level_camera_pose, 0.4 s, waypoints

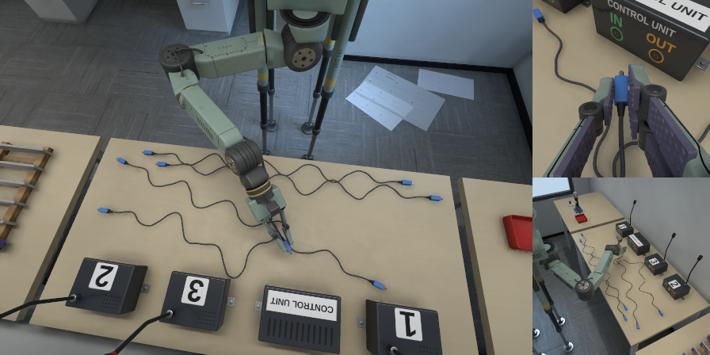R 35 645 82, 40 59 -70, -87 0 -50, 13. Base. Camera 1495, -2 93 38, 100 2 0
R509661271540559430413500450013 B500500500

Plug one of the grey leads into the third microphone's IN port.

R473671273504559419400500495000
